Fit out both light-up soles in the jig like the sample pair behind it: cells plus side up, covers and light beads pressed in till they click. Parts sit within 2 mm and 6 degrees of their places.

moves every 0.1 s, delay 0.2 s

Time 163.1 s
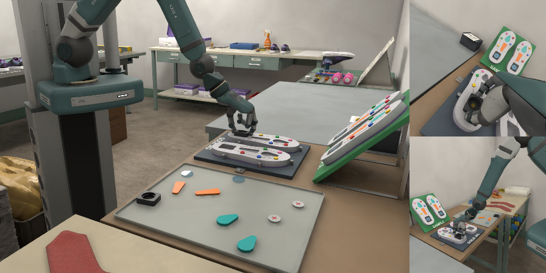C519 R529584503509598518589500455026t515518624i515574625m506545563e450459512

Rt500492500m500500506
Ri500503500m500500506
R499501500t499495500m500500506
Rm500499505
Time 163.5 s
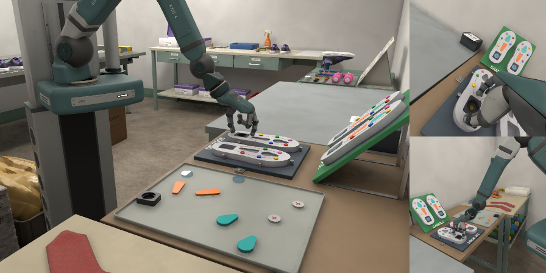C519 R529584503509598518589500455035t515513624i515581625m506544567e451459512

Rm500499504
R500497500t499498500m500500503
R500490500
R500488500t500501500m500500501
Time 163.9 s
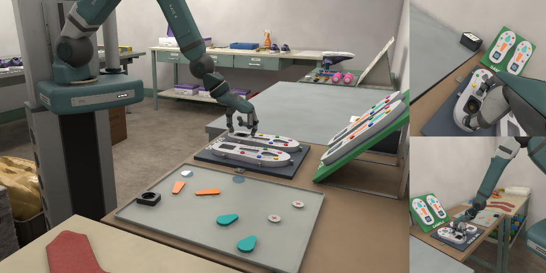C519 R529584503509598519589500455036t515511624i515581625m506543573e450458512

R500492499t500502500
Rt500503500
R500500500
hold
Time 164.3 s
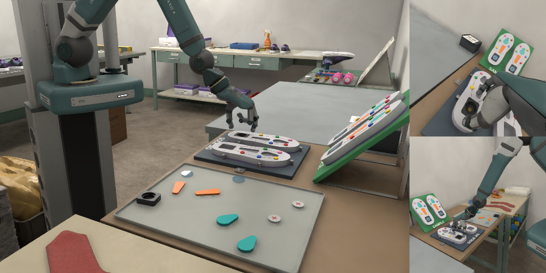C519 R529580503509598518589500455037t515511624i515581625m506544574e448457513

R495500495500501500500t500491500i500510500
R489500486499502501500
R479500474499504503500
R471499465498505504500
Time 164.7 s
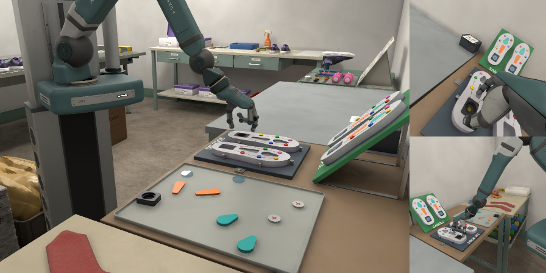C519 R527581501509598518589500454042t515508625i515586626m506544574e447456512

R466499458498507504500
R464500456498508504500
R464500455498508505500
R464501455498508505500
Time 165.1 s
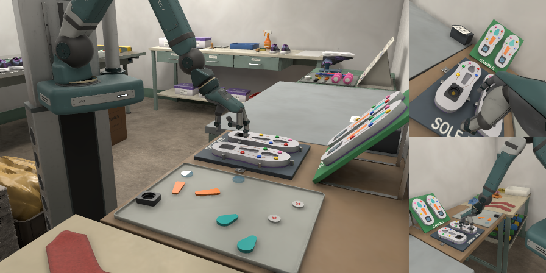C519 R516580487506599515584503447049t515503624i515591625m506544574e441453506

R464500454499509505500
R463500454499509505500
R463500454499509505500
R463500454499509505500
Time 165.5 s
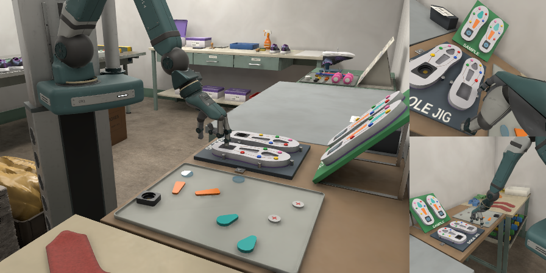C519 R501581469501599513577508437049t515503624i515591625m506544574e435452500

R463500453499509504500
R463500453500509504500
R463500453500509505500
R463500454501509505500
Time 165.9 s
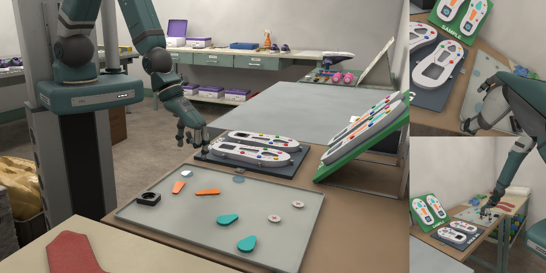C519 R487581452497599513568511427049t515503624i515591625m506544574e430451493

R462500454501509504500
R462500455501508504500
R466502459501507504500
R473505467501505503500
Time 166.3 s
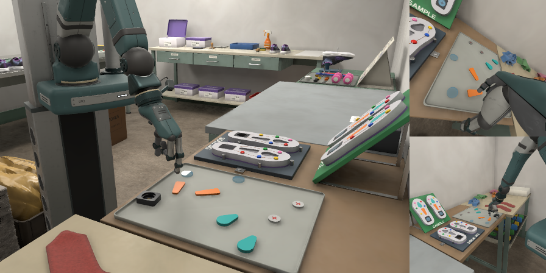C519 R473581434493599515557516419049t515503624i515591625m506544574e425453486

R482506479500503502500
R491504490
hold
hold
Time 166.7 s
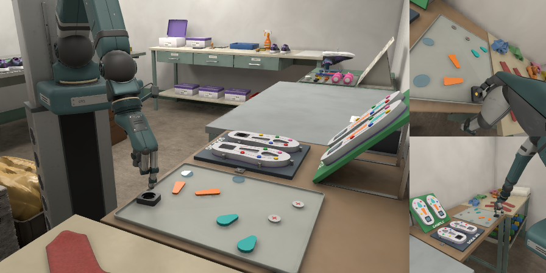C519 R463583422490598517551519416049t515503624i515591625m506544574e423455481

hold
R499506499
R499511499
R499513500
R500509500
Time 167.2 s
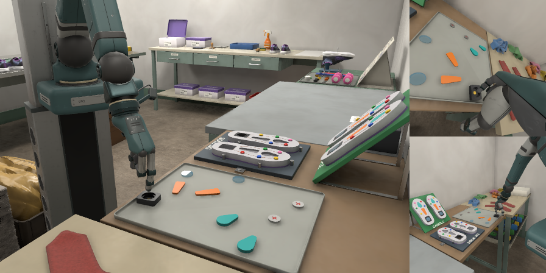C519 R463584422490598516551519416049t515503624i515591625m506544574e424456479

R505505502500499500500
R511501502500498500500
R513500503500497500500
R512499504
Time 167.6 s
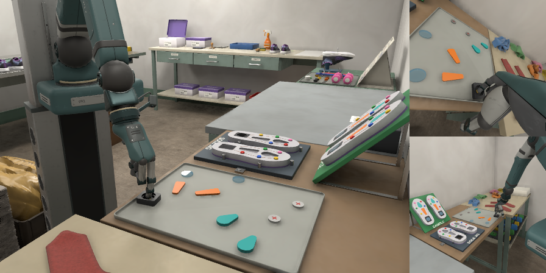C519 R464587422490598516552519417049t515503624i515591625m506544574e425458478

R505494502
R498490499
R496491499500501500500
hold
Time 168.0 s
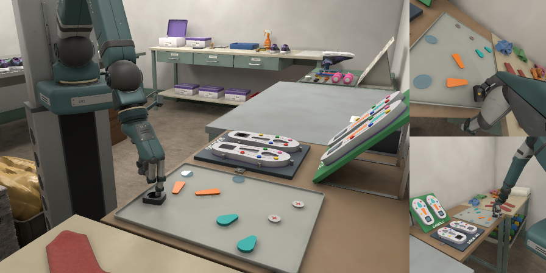C519 R467586423489598516554519418049t515503624i515591625m506543574e426457479

hold
hold
R503499505500498500500
R507498510500497500500
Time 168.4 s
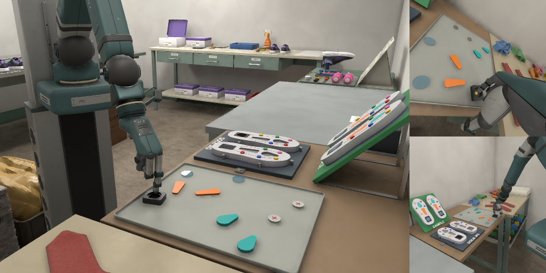C519 R467584423490598516553519417049t515503624i515591625m506543574e425456480

R510497513500496500500
R510497513500497500500
R507498509500498500500
hold
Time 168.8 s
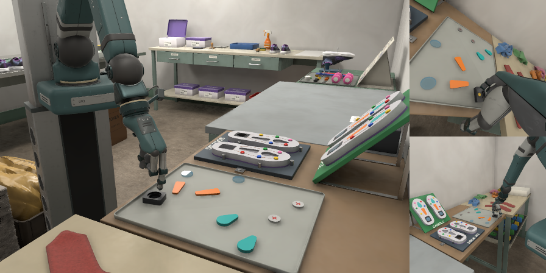C519 R469584427489598516557519420049t515503624i515591625m506543574e426455482

hold
hold
R500505500
R500510500
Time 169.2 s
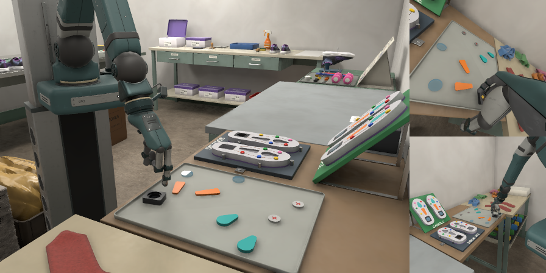C519 R471583428489598516557519420049t515503624i515591625m506543574e426455483

R500512500
R501511500
R501508499
R501505496
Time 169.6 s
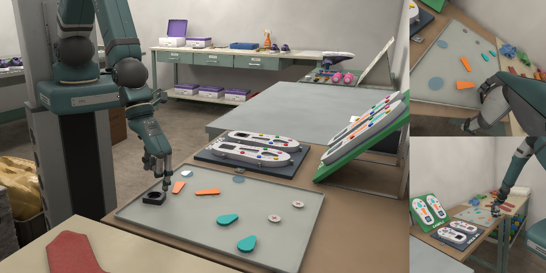C519 R471587428489598516557519420049t515503624i515591625m506543574e428457480

R502502489500501500500
R503500483500502500500
R502500479500502500500
R500500479500503500500
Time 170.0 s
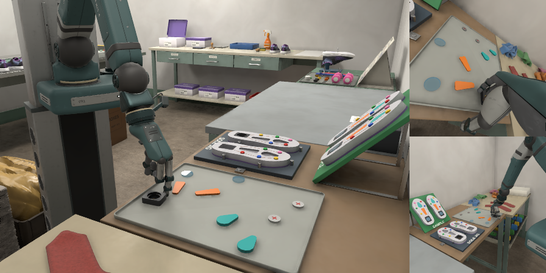C519 R472589424489598516556519420049t515503624i515591625m506543574e429459478

R498500487
R499499495
R500494500
R500489501
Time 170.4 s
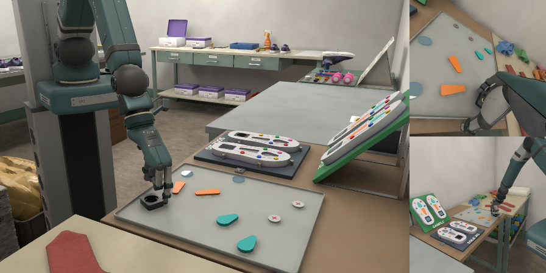C519 R472589419489598517554520418049t515503624i515591625m506543574e429461476

R500491501
hold
R500500500
hold
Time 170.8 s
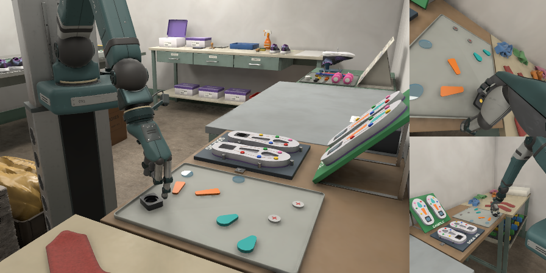C519 R472586419489598516554519418049t515503624i515591625m506543574e428459477

R499499500
R494497499500501500500
R487495498500502500500
R476494496500505500500
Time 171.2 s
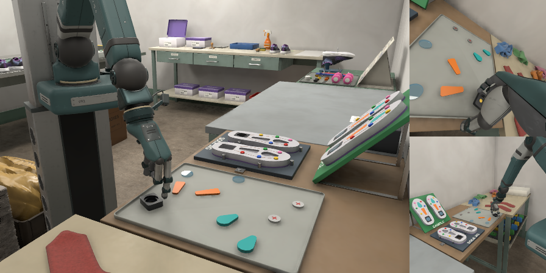C519 R471585419489598516554519418049t515503624i515591625m506543574e427459477

R469495495500506500500
R472497496500506500500
R479498496500505500500
R488500498
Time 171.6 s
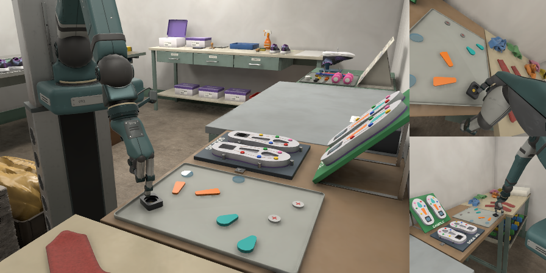C519 R461583417491598517548519414049t515503624i515591625m506543574e422456478

R495500499
hold
hold
R499504500
R499509500
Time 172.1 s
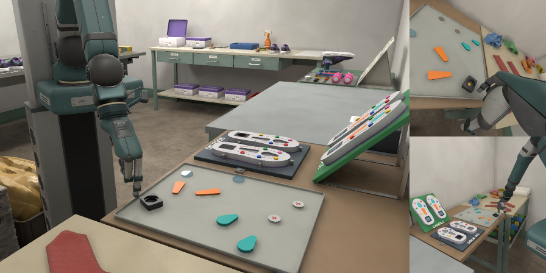C519 R458583417491598517546519413049t515503624i515591625m506543574e421456478

R499512500
R499512500
R500508502
R500505503
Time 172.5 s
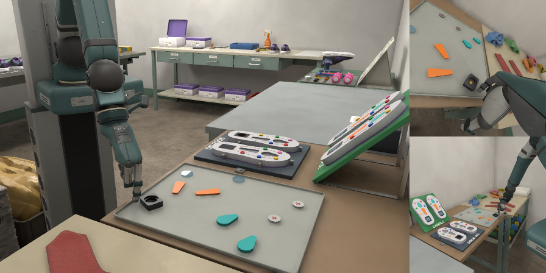C519 R457587417491598517546519413049t515503624i515591625m506543574e422458476

R501502503500499500500
R501501503
hold
R500499501
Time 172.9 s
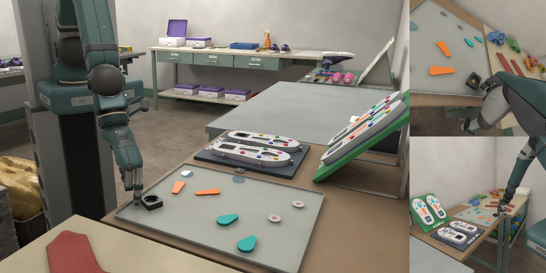C519 R458589418491598517546519414049t515503624i515591625m506543574e423458475

R500494499
R499489499
R499491499
hold
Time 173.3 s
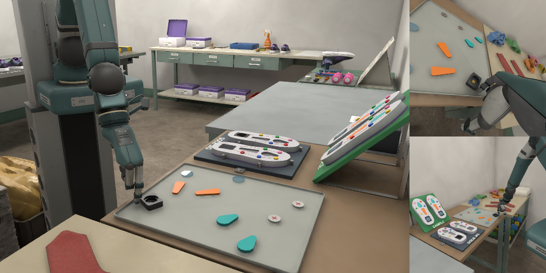C519 R458587418491598517546519414049t515503624i515591625m506543574e422457477

R500500500
hold
R501499500t500505500i500495500
R504497498498499499500
R508496495496497499500i500495500
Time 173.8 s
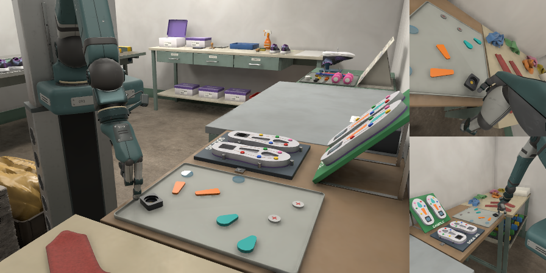C519 R457586418491598517546519414049t515503624i515591625m506543574e422457477

R514496491494495499500t501504500i500495500
R519498488492493498500t501504500i500495500
R521500487490492498500t500504500
R521500487490493498500i500496500
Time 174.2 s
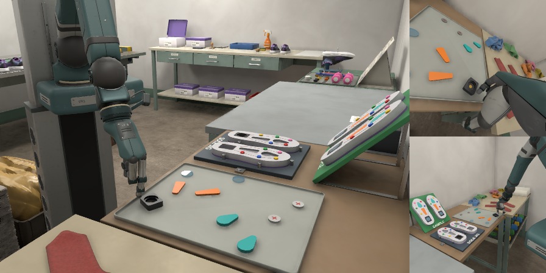C519 R462584415492599511551513415040t515508624i515584625m506543574e423457477

R517501490492494498500t500514499i501486499m500500498
R512503493494496499500t500504500i500495500m500500499
R506502497497498499500t500499500i500504500m500500501
Rm500500501
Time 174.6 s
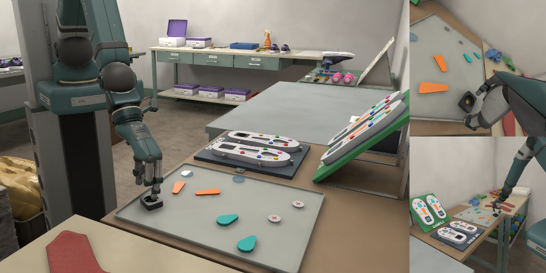C519 R469585410494600498559502419027t515517624i516574625m506544573e426460475

hold
R500500500
hold
hold
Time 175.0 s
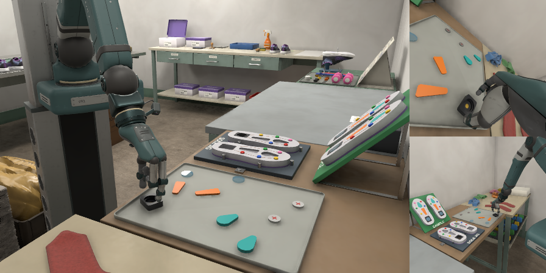C519 R470585409494600496560500420034t515513624i515581625m506543574e426460475

R500504500500501499500
R500509500501502499500
R500512500501502499500
R500512499
R500508500
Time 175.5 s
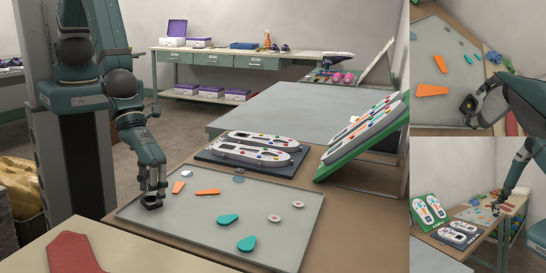C519 R470588409495600497558500419034t515513624i515581625m506543574e427462474

hold
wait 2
Rt500506500i500495500
hold
Rt500506500i500495500
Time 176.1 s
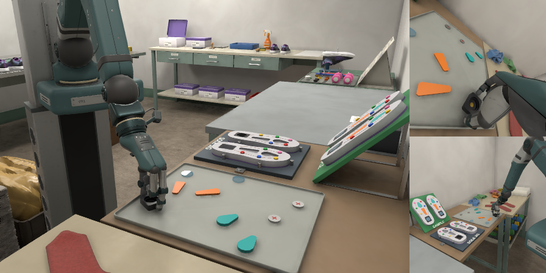C519 R470590409496600497558500419034t515513624i515581625m506543574e428463473

Rt500504500i500495500
Rt500504500i500495500
Rt500501500i500499500
Rt500505499i500496499m500500499
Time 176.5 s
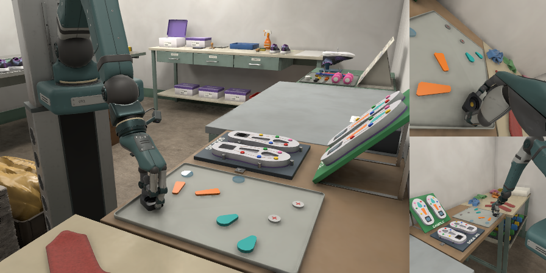C519 R470590409496600497558500419025t515519625i515575625m506544574e428463473

Rt501507499i501493499m500500497
hold
Rt501508499i501492499m500500497
Rt500508499m500500497
Rm500500497
Rm500500497
R500494500
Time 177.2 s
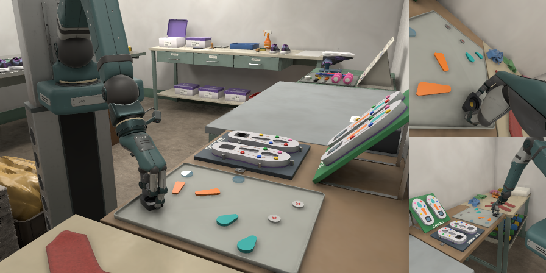C519 R470590409496600497558500419024t515520624i516574625m506544570e428463473

R500484501m500500497
R505476508500499500500
R513473520501497500500m500500497
R522479532502494499500
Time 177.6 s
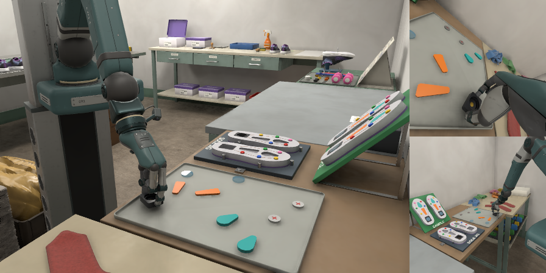C519 R471586410496600497558500419024t515520624i516574625m506544566e426460476

R528489541502493499500
R531497544502492499500t501508499i500492499m500501498
R532500546503491500500
R532501547503491500500
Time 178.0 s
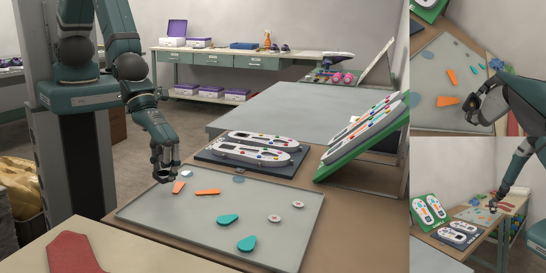C519 R479579423497600499565501424024t515520624i516574625m506544564e428454485

R533500547503490500500
R533500547502490500500
R533500547502490499500
R533500547503491499500
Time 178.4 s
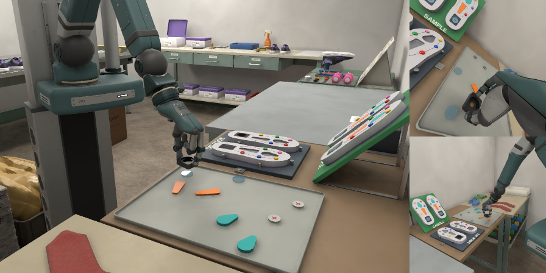C519 R492579442497600502575504434025t515520624i515574625m506545562e433453492

R533500547503491500500
R532500547503490500500
R532500547502490500500
R528502542502492500500
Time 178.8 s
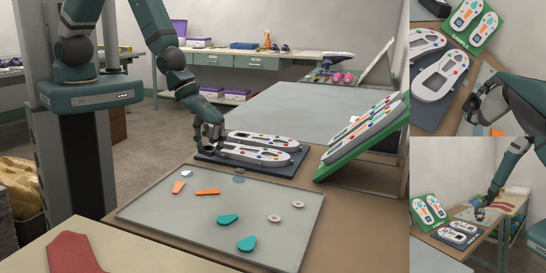C519 R504579460497600505583505444025t515520624i515574625m506545562e438453499

R522506533502494500500
R515506521501496500500
R507503511
hold
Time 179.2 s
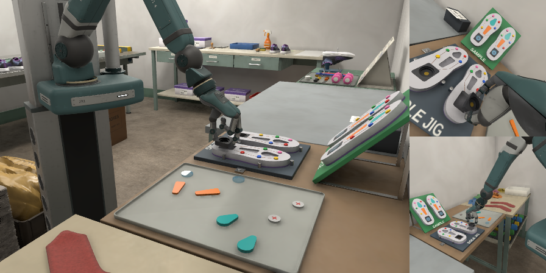C519 R514581475496600507588507454025t515520624i515574625m506545562e443455503

hold
hold
hold
R500502500
R500504500
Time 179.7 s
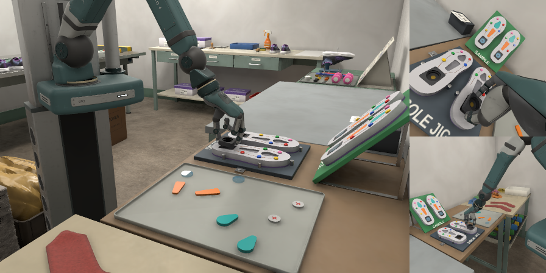C519 R515581477496600507589507455025t515520624i515574625m506545562e443455503

R500505500
R500505500500500500500
R501503499
R501502497
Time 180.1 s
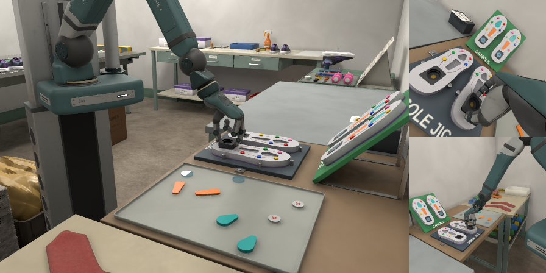C519 R515583477496600507589507455025t515520624i515574625m506545562e444456503

R500501497499500498500
R499501499498500496500t499508499
R499501500498500496500
R499501500498500496500
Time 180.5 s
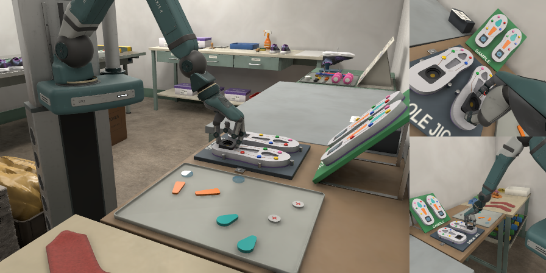C519 R516583476497600506589505455025t515519625i515573625m506545562e445457502

R499501501
R499501501
R500501501
hold
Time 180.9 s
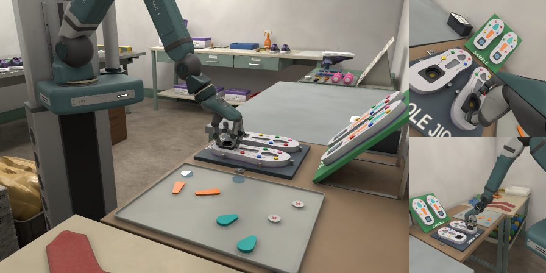C519 R515584476502600504589500455025t514519625i515573625m506545562e445456502

hold
Rt501505499i501497499
Rt501500500i500500501
Rt500498500i500502500
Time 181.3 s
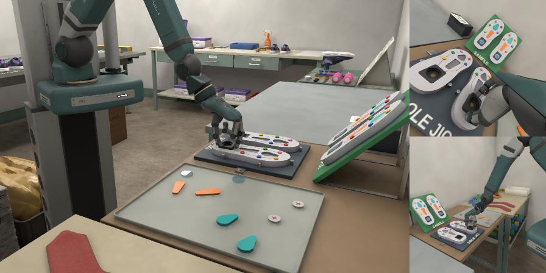C519 R515584476502600504589500455025t514519625i515573625m506545562e445457502

Rt500496500i500504500
Rt500493500i500508500m500499503
Ri500508500m500499507
Rt501497500i500507500m500498507
